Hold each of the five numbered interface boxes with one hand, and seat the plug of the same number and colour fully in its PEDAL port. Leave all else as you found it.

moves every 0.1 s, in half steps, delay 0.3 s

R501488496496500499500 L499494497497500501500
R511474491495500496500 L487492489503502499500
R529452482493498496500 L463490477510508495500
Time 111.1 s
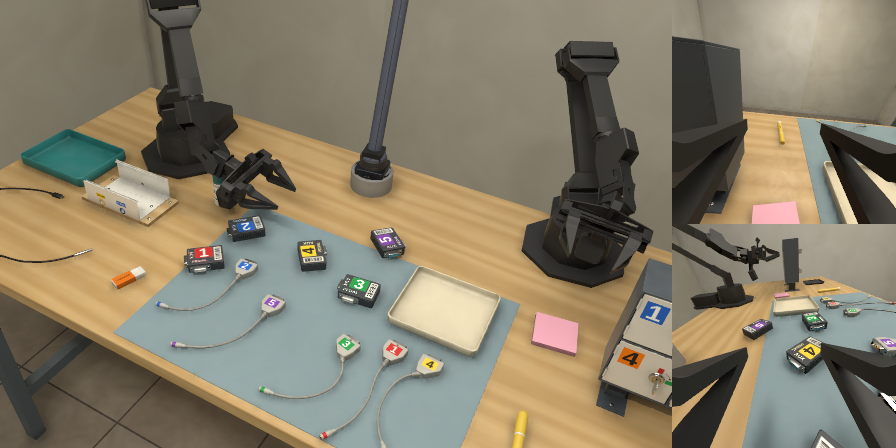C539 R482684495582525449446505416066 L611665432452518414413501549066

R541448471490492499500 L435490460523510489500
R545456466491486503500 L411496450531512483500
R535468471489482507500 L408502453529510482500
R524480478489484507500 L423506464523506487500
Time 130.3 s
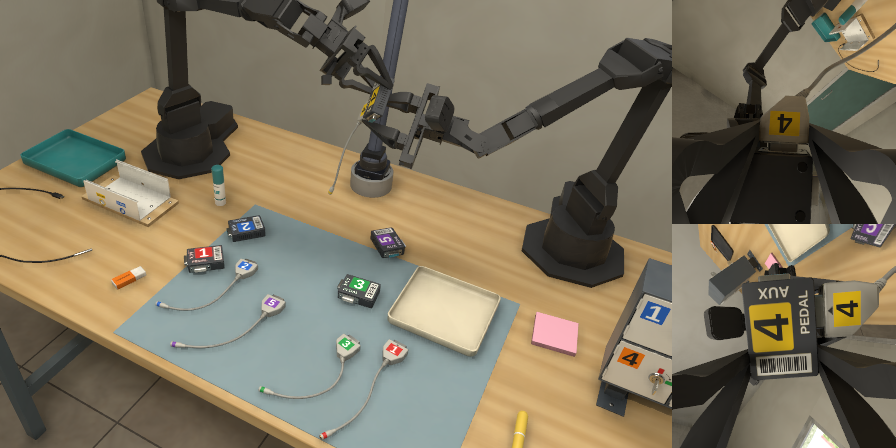C539 R529618494585549484478563575049 L522630503409486538462559429039

L501498496502500501500
L506494496
L528486490501500504500
L555480486500500506500
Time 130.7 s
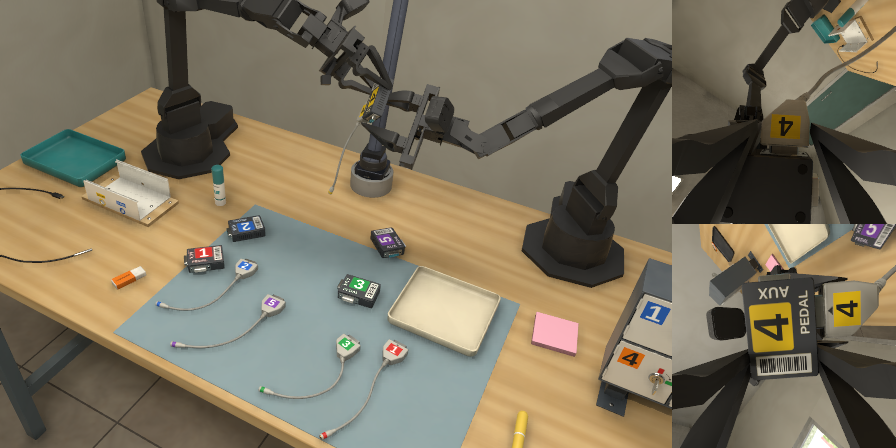C539 R529618494585550483478563575049 L522631503409487538462560429047

L576480481493500508500
R494472506496500494500 L578492479487498508500
R491504503498498506500 L557522485476498503500
R485544499502498520500 L532548494465496497519
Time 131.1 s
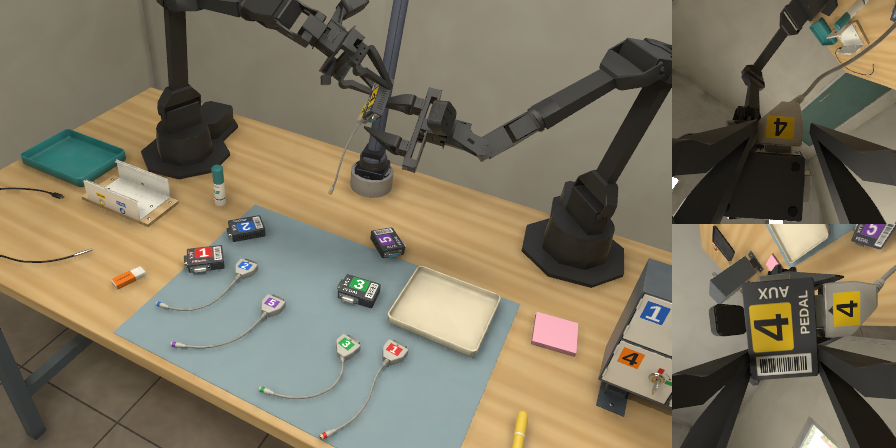C539 R529618494585549483478563574049 L524633502408488538463560430047

R478584495501496534500 L513558500455494496500
R475610492501496542500 L506556502451494496500
R473620491500494546500 L503556503449496496500
R470620494499494548500 L502558501449498494500
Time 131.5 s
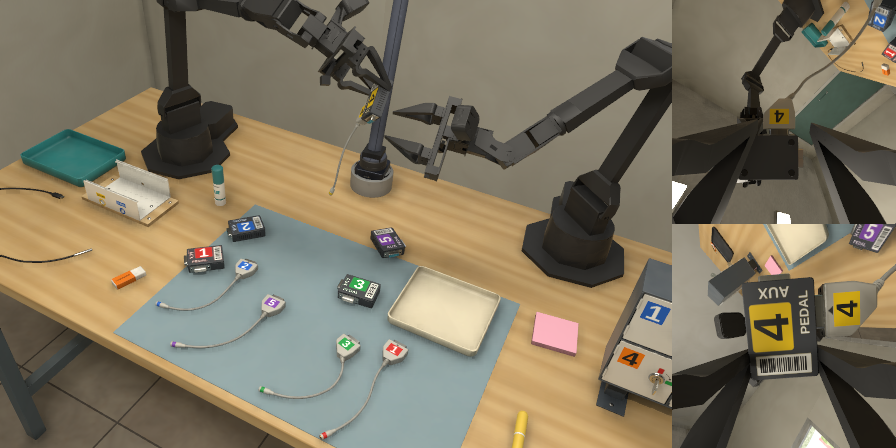C539 R528619494584552484476563574049 L533637499408492538464553424051

R466622493499494548500 L501562498448498491500
R465626493499494548500 L499566496448498491500
R463624490499494548500 L498564493448498491500
R465620491498494550500 L498564493450500492500
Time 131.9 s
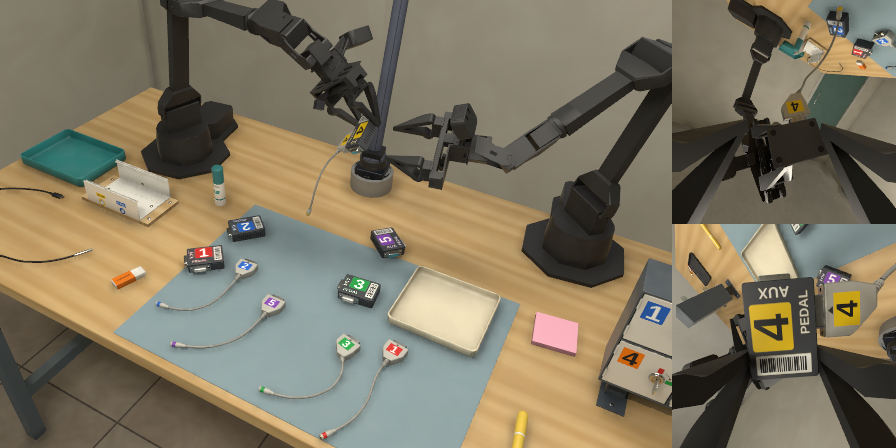C539 R524637492569571486460555573049 L534646499407505536467531411066

R466614493496494549500 L499560489450500492500
R468610494496494549500 L498560487451500490500
R470606490495494547500 L499556483449500490500
R471602486495494547500 L500554481451502488500
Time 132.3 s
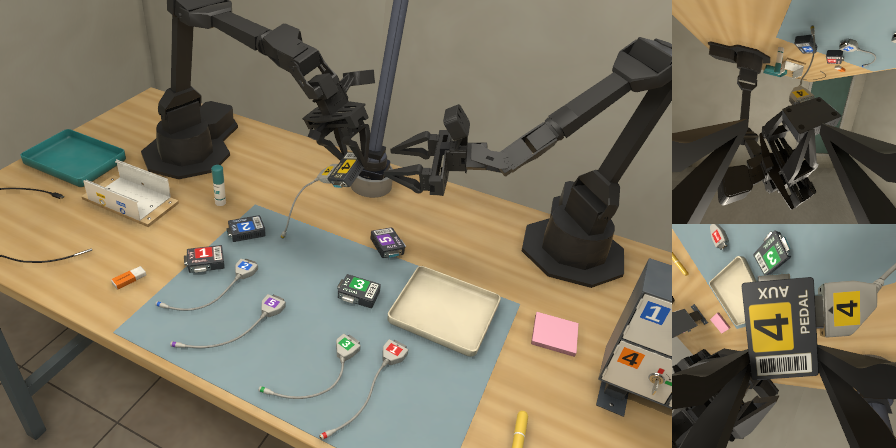C539 R518657490549586487444542572049 L533656498407518532469505405066

R471602486495494547500 L501548479451502490500
R473602487495494547500 L499544479451504490500
R475598486494494544500 L497540478449504490500
R477596486495494541500 L495538475449504490500
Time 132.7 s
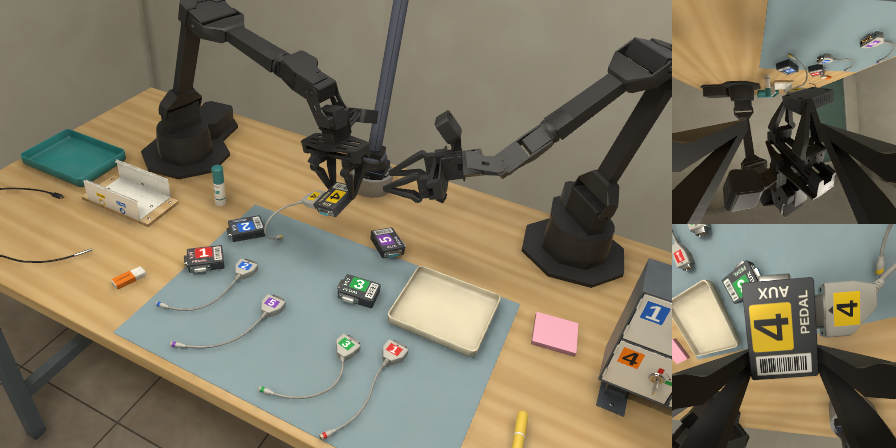C539 R513675489525596487433527570049 L533664495408531525468480407066

R480588489496494532500 L496534473449506490500
R485578495496496524500 L497534472451506488500
R491562495 L497534472452506486500
R495552496 L495532471452508486500
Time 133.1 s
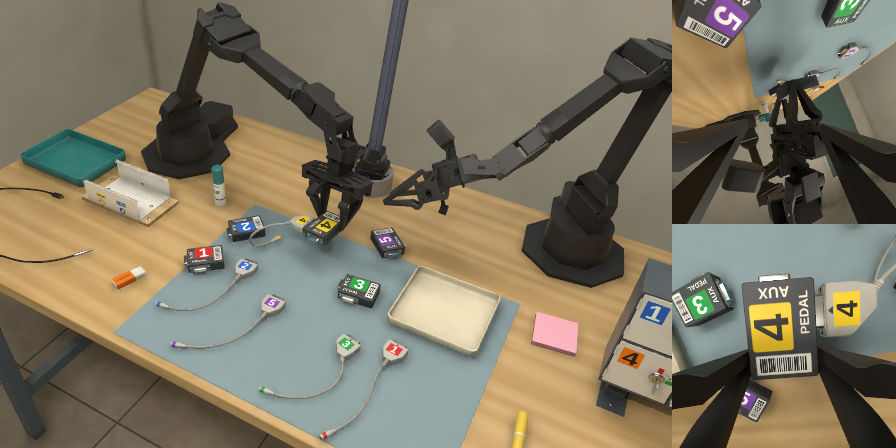C539 R508693487500599486427509567049 L534672492411542517464457417066

R499538496497500501500 L494530467452508486500
R499526496498500499511 L493528462452508484500
L493524456453508483500
R499504496 L495520456455510483500
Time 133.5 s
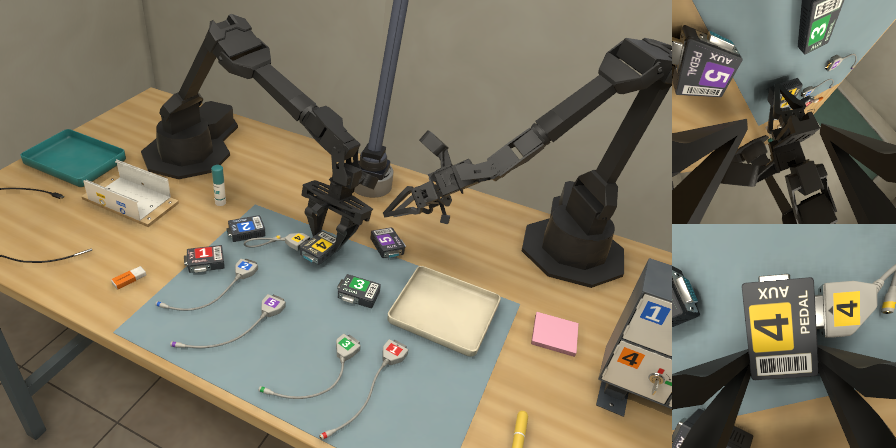C539 R506705486490598486425502566049 L534679487415552507457439433066

R497504497500502500500 L496516454456512481500
L495514450454512481500
L495512446454514481500
L495512444454516479500
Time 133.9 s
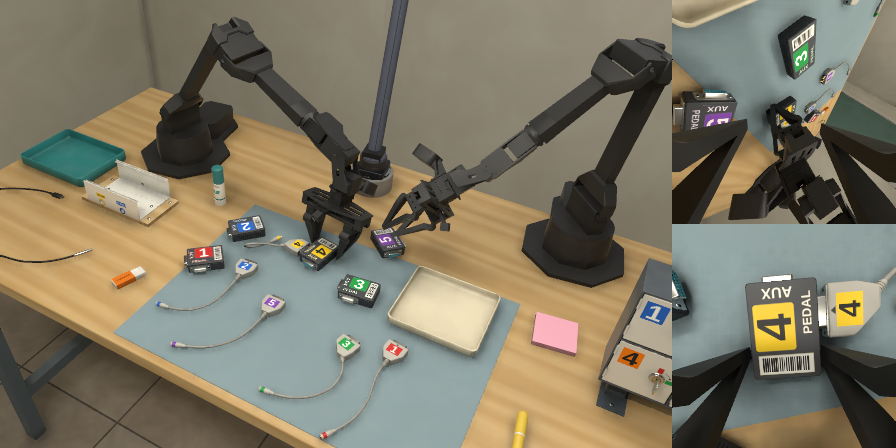C539 R506708486490598485425502566060 L534684481421561497448429453066

L494510441457516477500
L493506439457516477500
L491504436460516474500
L492500434462516475500
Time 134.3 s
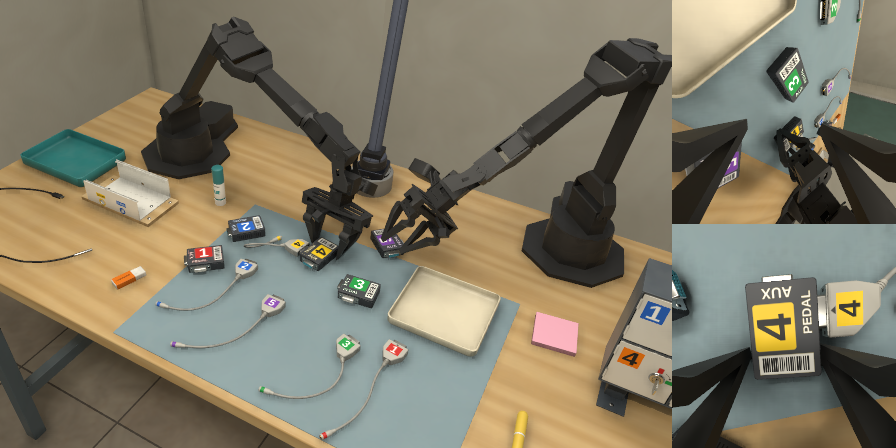C539 R506708486490598485425502566060 L535687474427567487436427476066

L493502432464518474500
L496504429466518474500
L495504427467520472500
L495502425469518473500
